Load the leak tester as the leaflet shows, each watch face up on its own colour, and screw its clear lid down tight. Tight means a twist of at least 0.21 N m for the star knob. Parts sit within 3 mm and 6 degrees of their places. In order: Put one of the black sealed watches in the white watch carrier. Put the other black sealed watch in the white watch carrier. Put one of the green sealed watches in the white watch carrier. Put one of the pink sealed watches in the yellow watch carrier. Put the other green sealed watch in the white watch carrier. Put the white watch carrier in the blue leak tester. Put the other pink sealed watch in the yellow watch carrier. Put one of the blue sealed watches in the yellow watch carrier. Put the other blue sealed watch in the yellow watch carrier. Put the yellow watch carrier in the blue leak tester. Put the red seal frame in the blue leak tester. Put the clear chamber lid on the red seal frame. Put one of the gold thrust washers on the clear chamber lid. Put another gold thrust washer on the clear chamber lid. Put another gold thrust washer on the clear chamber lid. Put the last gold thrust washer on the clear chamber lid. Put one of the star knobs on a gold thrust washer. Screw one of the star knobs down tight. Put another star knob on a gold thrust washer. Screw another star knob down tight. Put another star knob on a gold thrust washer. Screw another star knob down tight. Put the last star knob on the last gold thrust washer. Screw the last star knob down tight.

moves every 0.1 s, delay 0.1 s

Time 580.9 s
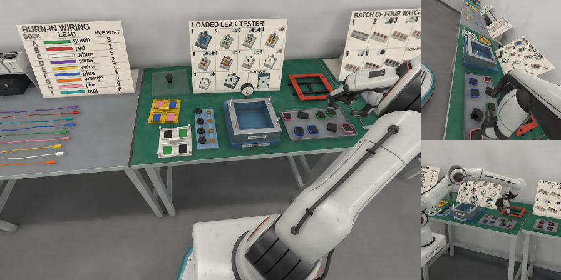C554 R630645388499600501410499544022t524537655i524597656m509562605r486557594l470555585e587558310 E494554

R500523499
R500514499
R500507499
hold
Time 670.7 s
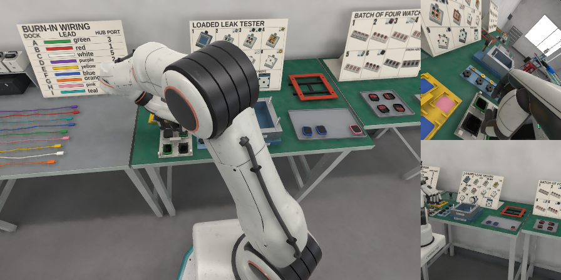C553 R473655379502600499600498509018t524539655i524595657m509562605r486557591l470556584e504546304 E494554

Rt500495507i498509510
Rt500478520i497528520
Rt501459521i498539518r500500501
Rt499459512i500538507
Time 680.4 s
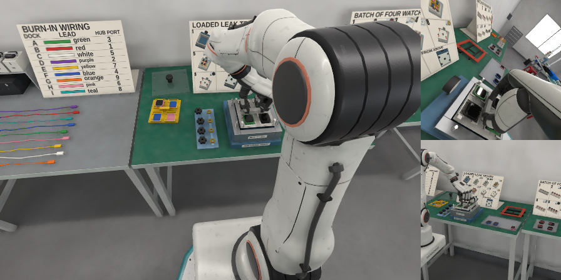C553 R546639391500600499600500509022t521536676i521595677m509564589r486561580l469560572e534533291 E494554

R501502500497499504500
R501504500498499502500
R501503500499500501500
R502501501
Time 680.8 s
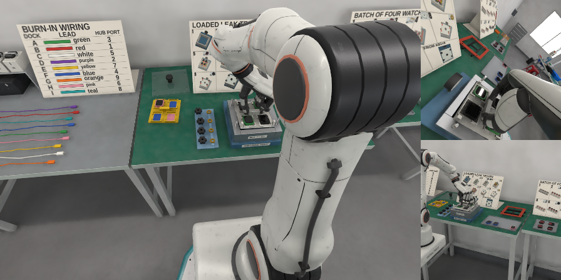C553 R545641391496600495599505511022t521536676i521595677m509564589r486561580l469560572e534533292 E494554

R503500502
R502502501
R501504500
R501504499
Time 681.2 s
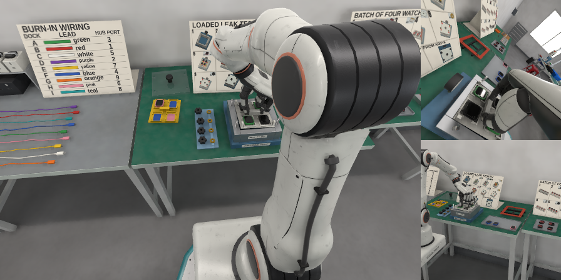C553 R546642392496600495599505510022t521536676i521595677m509564589r486561580l469560572e534534293 E494554

R500504498
R499504497502500498500
R499504497504500497500
R499504497504500497500
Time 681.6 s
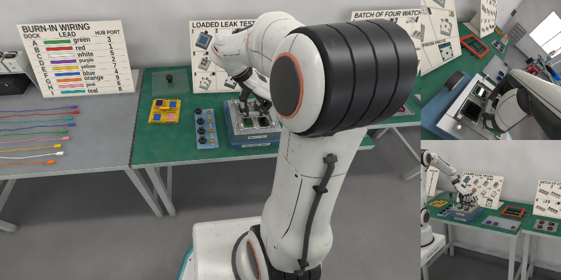C554 R546645391498600497599503510022t521536676i521595677m509564589r486561580l469560572e534534294 E494554

R499504498503500498500
R500504498
R500504498
R500503499
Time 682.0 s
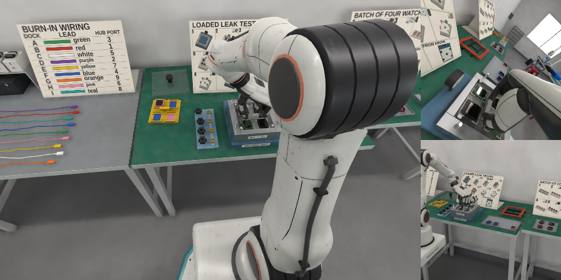C553 R546647391500600500599500510022t521536676i521595677m509564589r486561580l469560572e533534293 E494554

R500504499
R501504499
R501504499
R501503499
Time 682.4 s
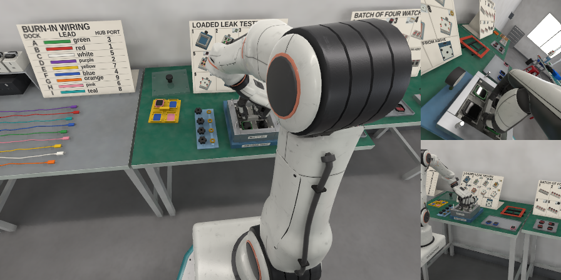C554 R546650391500600500599500510022t521536676i521595677m509564589r486561580l469560572e533534294 E494554

R500503499
R500504499
R500504499
R501504499
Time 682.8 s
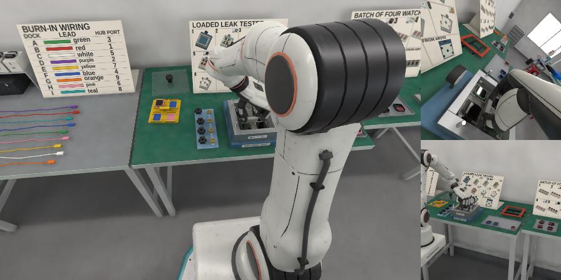C553 R546652391500600500599500510022t521536676i521595677m509564589r486561580l469560572e533534295 E494554

R501504499
R501504499
R500503499
hold
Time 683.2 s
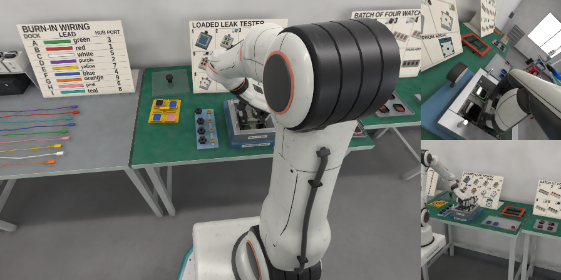C554 R546654391500600500599500510022t521536676i521595677m509564589r486561580l469560572e533535297 E494554

hold
Rt501521495i504480495
Rt500509498i501492498
Rt500499500i499500500
Rt500499500i500501500
Rt500498500i500501500
Rt500498500i500502500
Rt500496500i500504500m500500501r500500501l500500501
Rt500495500i500506500m500499507r500500504l500500504
Rm500499508r500498505l501497507
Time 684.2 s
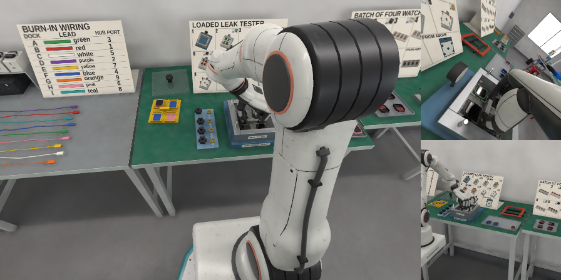C553 R546654391500600500599500510028t521532676i521599678m509564589r486561580l469560572e533535297 E494554

Rm500500508r500497509l501496508
Rm499500508r500499506l501498506
Rm499499507r500501505l501500502
Rm500500503r500500503l501500502
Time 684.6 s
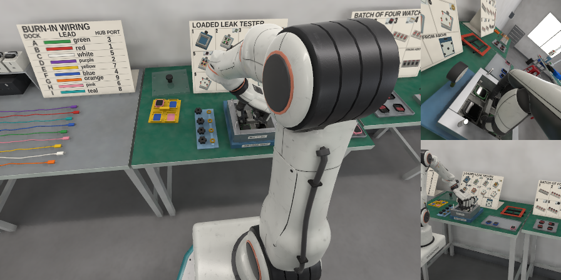C553 R546654391500600500599500510034t521529676i521604678m509563600r486558589l469556581e533535297 E494554

R501493499m500500502l501500502
R501485499i500499500m500500502r500499502
R501475499r500499502l500499502
R501469499l500499501
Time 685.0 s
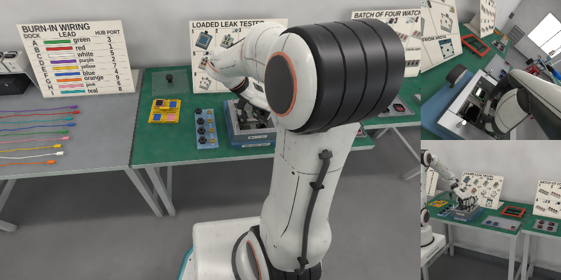C553 R546651391500600500599500510034t521529676i521605678m509562604r486558592l470556584e533534295 E494554

R504471500m500500501
R509478500
R508489499
R504495499
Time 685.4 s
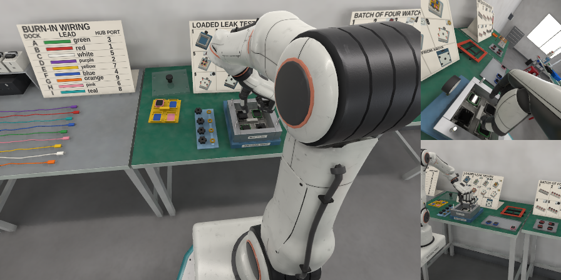C553 R547640391500600500599500510033t521529676i521605678m509562605r486557593l469555585e535532290 E494554

hold
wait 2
Rt500497501i500504501
Rt500485502i500514502
Rt500470502i500532501
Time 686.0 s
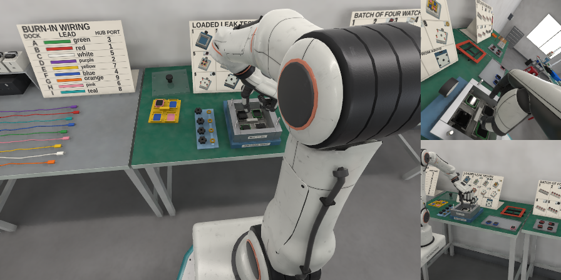C553 R548639391500600500599500510035t521528677i521606678m509562605r486557593l469555585e535532289 E494554

Rt501467499i500534498
Rt501476497i501522497
Rt500484497i500512497
Ri500506498
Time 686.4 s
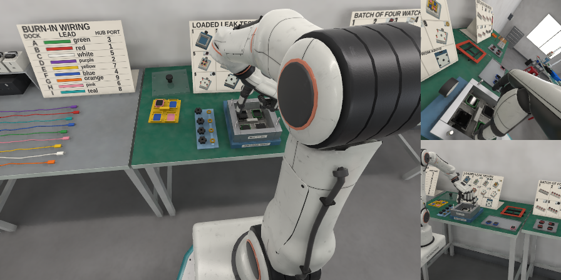C553 R548639391500600500599500510088t522493677i521642678m509562605r486557593l469555585e535532289 E494554

Rt500496499i500503499
Rt500506501i500499500
R504495499t500512502i500496501
R509489499t500516501i500491500
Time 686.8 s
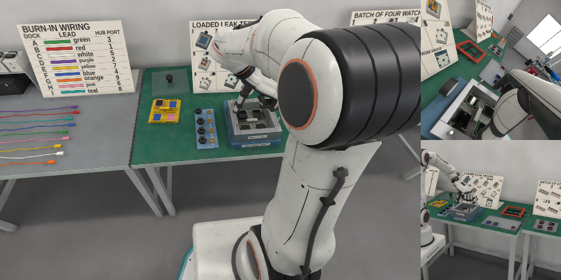C553 R548639391500600500599500510096t521486676i521644678m509562605r486557593l469555585e535532289 E494554

R520486499t500513500i500492499
R531487498500499500500t500510500i500493499
R543489498t500511500i500492500
R552491497t500512500i500487500
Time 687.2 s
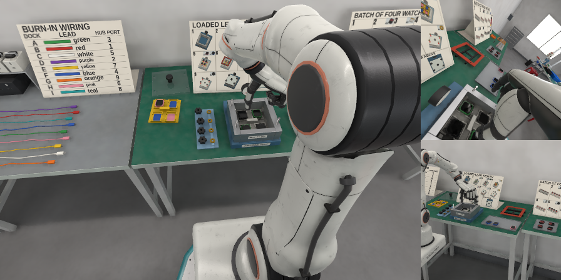C553 R557634390500600500599500511072t521504677i521632678m509562605r486557593l469555585e537531286 E494554

R559494497t500510500
R563497497t500509499i500490500
R564500497501499498500t500509494i500488493
R566503496t500510488i500488489
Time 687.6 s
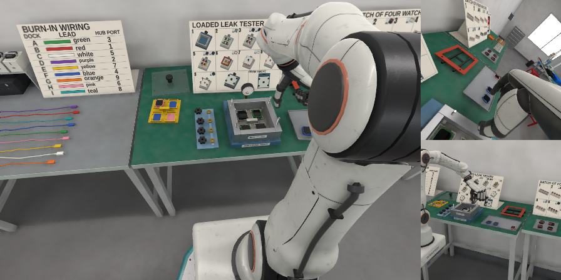C553 R581631390499600500599501512052t521517677i521619678m509562605r486557593l469555585e541531284 E494554

R564505496t500508485i501489481
R564508497t500503491i502490485
R564512497500500498500t502505490i502495491
R563515497t502508493i501497498
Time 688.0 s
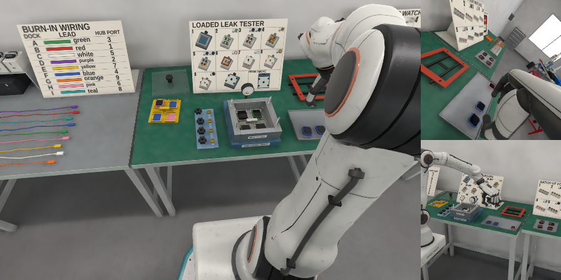C553 R610633388499600500599501513032t522529662i523601659m509562605r486557593l469555585e546532288 E494554

R561519497501500498500t501505495i500497500
R559524497
R552529498501499498500
R542533498t500501500
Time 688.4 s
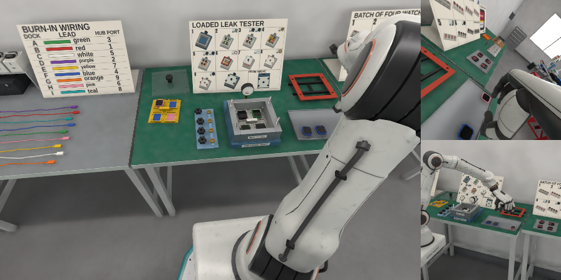C553 R637642387499600499599501513024t523535655i524597657m509562605r486557593l469555585e557536296 E494554

R529533498
R518531499t500502500
R508523500
R502516500
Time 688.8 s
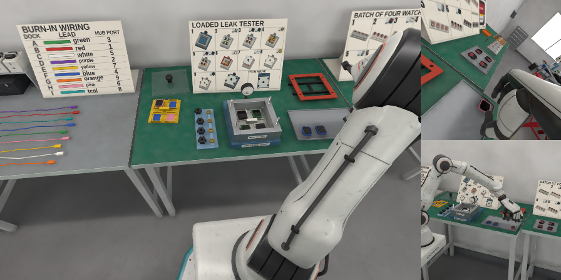C553 R651656387500600499599500514023t523536655i524597657m509562605r486557593l469555585e566542304 E494554

R499508500
hold
R498500499
R499500499
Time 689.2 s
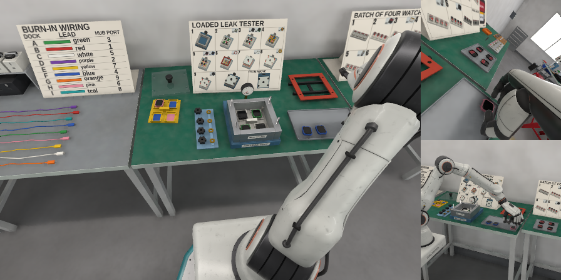C553 R652661387501600500599499514022t523536655i524597657m509562605r486557593l469555585e567543305 E494554

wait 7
R499499499
hold
hold
R500503500
R501507500
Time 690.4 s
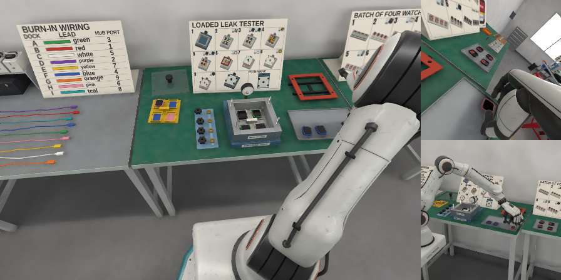C553 R652661387501600500599499514022t523536655i524597657m509562605r486557593l469555585e567543305 E494554

R502508500500501499500
R501507499
R500505499
R499503499
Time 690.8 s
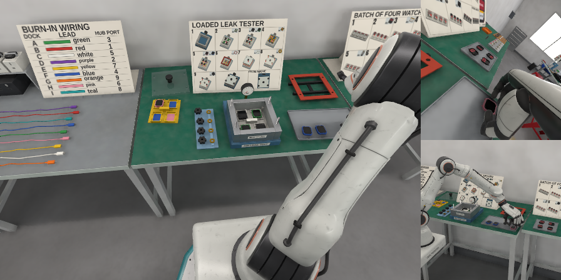C553 R652664387502600500599498513022t523536655i524597657m509562605r486557593l469555585e568544307 E494554

R497501499
R495500499
R493499499
R491499498
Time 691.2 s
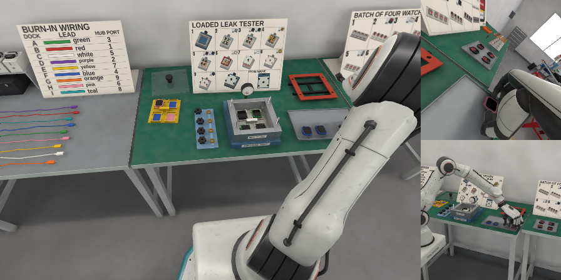C553 R652666387502600500599498513022t523536655i524597657m509562605r486557593l469555585e568544307 E494554

R491499498
R493498498
R497497499
R500495499
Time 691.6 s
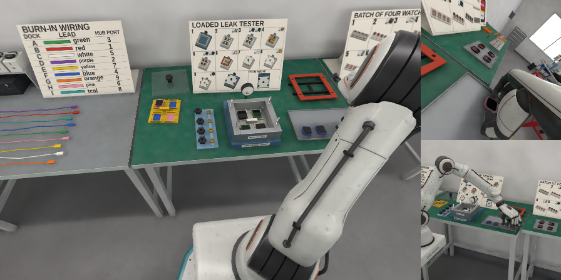C553 R648666386502600500599498513022t523536655i524597657m509562605r486557593l469555585e566543306 E494554

R501491500
R502488500
R501489499
R501492499
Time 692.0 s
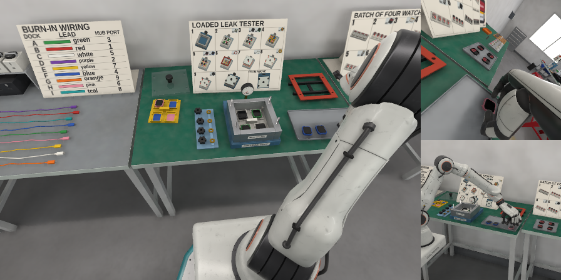C553 R649662387502600500599498513022t523536655i524597657m509562605r486557593l469555585e566543305 E494554

R500495500
hold
R499499499
hold
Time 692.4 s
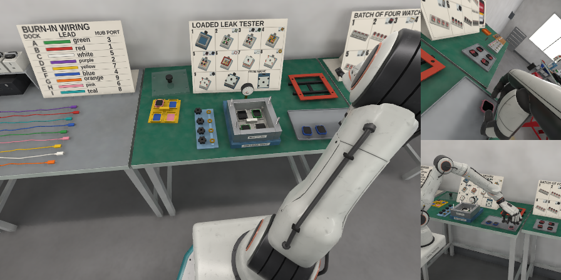C553 R649660387502600500599498513022t523536655i524597657m509562605r486557593l469555585e565542305 E494554

R500499499
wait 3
R501505499500498500500
R502510498500496500500
R502512498
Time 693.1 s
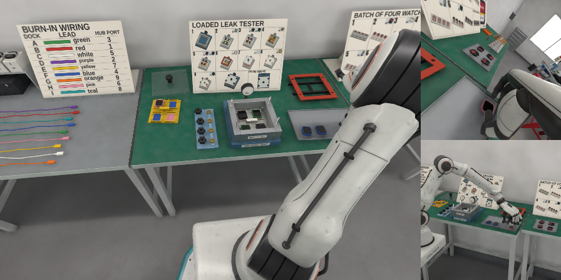C553 R650662386502600500599498515022t523536655i524597657m509562605r486557593l469555585e566542305 E494554

R501509499501498500500
R500506499
R500504499
hold
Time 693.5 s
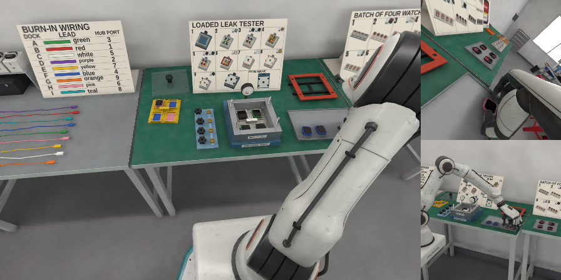C553 R650666386501600500598498518022t523536655i524597657m509562605r486557593l469555585e567543306 E494554

hold
hold
Rt501502500i501497500
Rt501505500i501495500
Ri501495500
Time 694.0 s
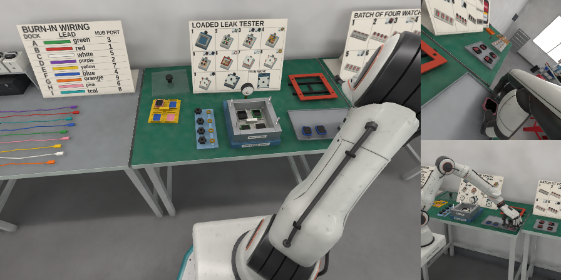C553 R650666386502600501598498518020t524537655i524595657m509562605r486557593l469555585e567544306 E494554

Ri500495500
Rt500499499i500499499
Rt500502498i500496498m500500498r500500498l501501498
Rt500505497i501494497m500499495r500500496l501501496
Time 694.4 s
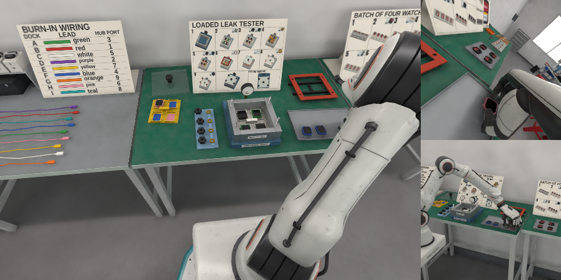C553 R650666386502600501598498518017t524539655i525592657m509562605r486557593l470555585e567544306 E494554

Rt501507497i501493497r500500496
Rt501508497i501492497m500500495r500500496l501501496
Rt501508498m500500495r500500496l501501496
Rr500501496
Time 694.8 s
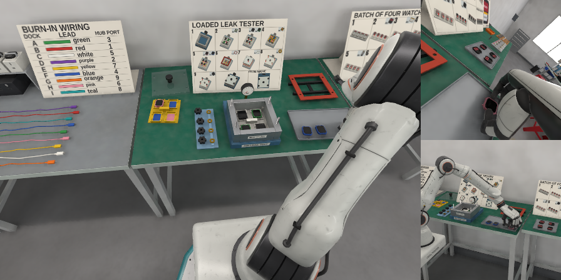C553 R650666386502600501598498518016t524539654i524592656m509562599r486557588l470557579e567544306 E494554

Rm500500496r500501496l500501497
Rm500500496r500501496l500501497
R499498500
R499491500m500501496r499501497l500501497
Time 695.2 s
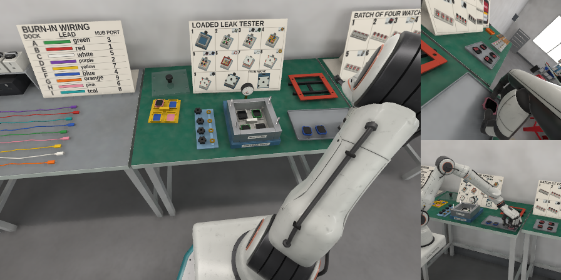C553 R650666386502600501598498518016t524539655i524591656m509562593r486558583l470558575e567544306 E494554

R497482500
R491473500t500508497m500501497r499502498
R483467501
R470463502500501500500
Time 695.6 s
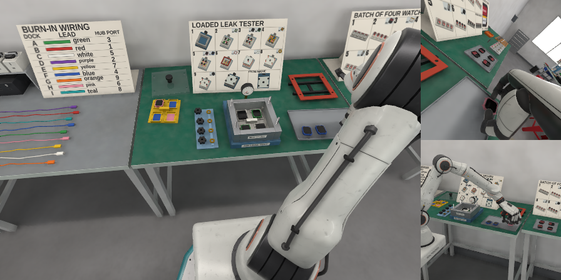C553 R648658387502600501598498518017t524539655i524591656m509563590r486560580l469559573e565541303 E494554

R457463503499502501500
R445467505499502501500
R439472506499502501500
R436477506499502501500
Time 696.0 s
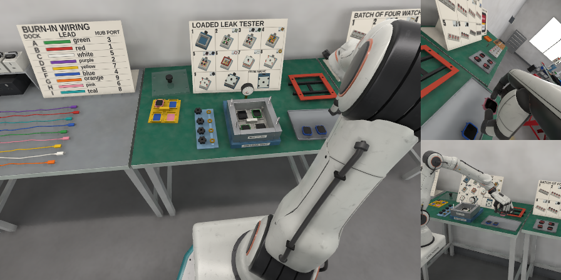C553 R628643389502600501599498515017t524539655i524591656m509563589r485560580l469559573e554535295 E494554

R435481506499502501500
R434485506499502501500
R432487506
R433490506499501502500
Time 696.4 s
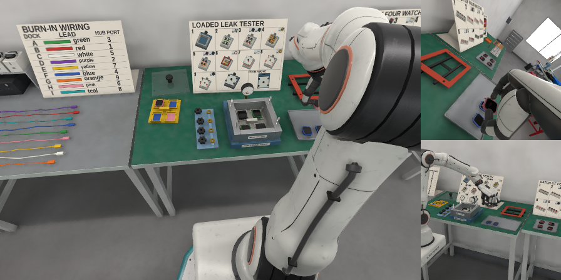C553 R600635392503600501599496512017t524539655i524591656m509563589r485560580l469559573e545532289 E494554

R434492507499502502500
R433494507499502502500
R433496507499501502500
R433497507499501502500
